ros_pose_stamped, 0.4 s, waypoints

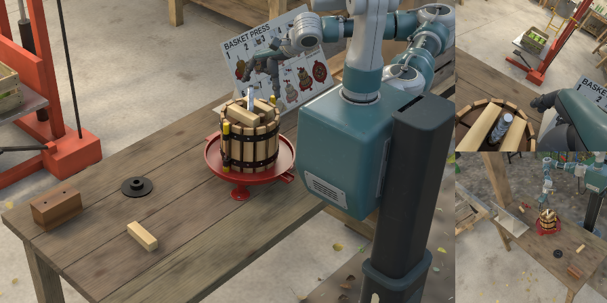R 510 -227 282, 2 19 -98, 100 0 2, 96, tips 15 -12 123, 24 105 124, 6 107 125, -10 40 67, -22 39 61. Base. Camera -572 988 1258, 57 -57 -59, -71 -71 0
pose: {position: {x: 0.5096, y: -0.2268, z: 0.2824}, orientation: {x: -0.703, y: -0.705, z: -0.072, w: 0.061}}
gripper: {position: 0.0960}
thumb: {thumb_x: 0.0153, thumb_y: -0.0122, thumb_z: 0.1230}
index: {index_x: 0.0237, index_y: 0.1054, index_z: 0.1244}
middle: {middle_x: 0.0058, middle_y: 0.1067, middle_z: 0.1254}
ring: {ring_x: -0.0100, ring_y: 0.0396, ring_z: 0.0670}
little: {little_x: -0.0218, little_y: 0.0390, little_z: 0.0609}
base: {forward: 0.0000, left: 0.0000, turn_left: 0.000}

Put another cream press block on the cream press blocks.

pose: {position: {x: 0.5110, y: -0.2697, z: 0.2832}, orientation: {x: -0.711, y: -0.697, z: -0.068, w: 0.061}}
gripper: {position: 0.0910}
thumb: {thumb_x: 0.0153, thumb_y: -0.0051, thumb_z: 0.1242}
index: {index_x: 0.0237, index_y: 0.0958, index_z: 0.1255}
middle: {middle_x: 0.0068, middle_y: 0.0988, middle_z: 0.1254}
ring: {ring_x: -0.0100, ring_y: 0.0406, ring_z: 0.0650}
little: {little_x: -0.0207, little_y: 0.0389, little_z: 0.0591}
base: {forward: 0.0001, left: -0.0002, turn_left: 0.000}
